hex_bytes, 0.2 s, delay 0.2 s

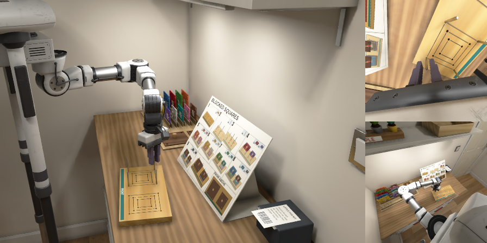R -108 637 1161, 0 100 0, -67 0 -74, 18. Base. Camera 702, 0 38 92, 100 0 0

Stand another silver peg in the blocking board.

7FE7FC70C800800800D58800800800
